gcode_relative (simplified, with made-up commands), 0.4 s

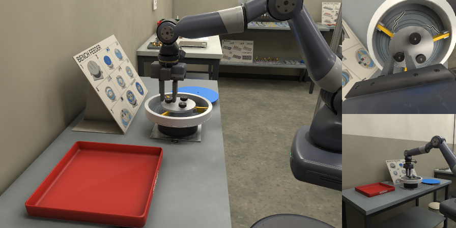R 597 184 118, 0 0 -100, -98 -19 0, 31. Camera 216 1001 479, 37 -83 -42, -91 -42 1

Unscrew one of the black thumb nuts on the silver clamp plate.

G91 G1 X0.6 Y0.2 Z-0.3 A-0.4 B-0.3 C-51.6 S30.6
